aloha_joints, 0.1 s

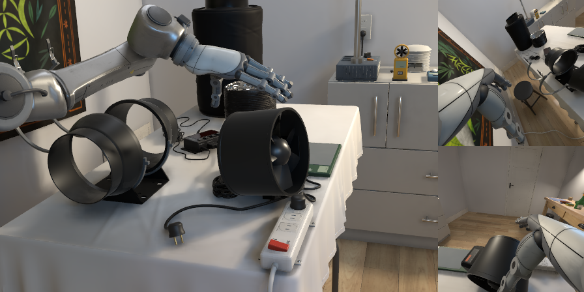R joints 56 27 14 38 -38 -70 100, 808 -654 960, 47 -26 -85, -21 -96 18, 104, tips 7 -25 127, 27 142 118, 6 145 126, -16 144 117. L joints 104 39 -78 110 71 -86 95, 635 -42 1140, 0 0 -100, -100 0 0, 104, tips 9 10 133, 25 -112 135, 6 -113 135, -11 -113 131. Torso joints 696. Camera -156 -943 1184, 89 33 -31, 33 -94 -5
[1.816, 0.679, -1.369, 1.919, 1.233, -1.497, 1.656, 1.00, 0.009, 0.010, 0.133, 0.025, -0.112, 0.135, 0.006, -0.113, 0.135, -0.011, -0.113, 0.131, 0.976, 0.479, 0.248, 0.668, -0.655, -1.217, 1.754, 1.00, 0.007, -0.025, 0.127, 0.027, 0.142, 0.118, 0.006, 0.145, 0.126, -0.016, 0.144, 0.117, 0.696]

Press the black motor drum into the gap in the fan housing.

[1.816, 0.679, -1.369, 1.918, 1.233, -1.497, 1.655, 1.00, 0.009, 0.010, 0.133, 0.025, -0.112, 0.135, 0.006, -0.113, 0.135, -0.011, -0.113, 0.131, 0.991, 0.482, 0.234, 0.608, -0.659, -1.186, 1.789, 1.00, 0.007, -0.025, 0.127, 0.027, 0.143, 0.118, 0.006, 0.145, 0.126, -0.016, 0.143, 0.117, 0.696]
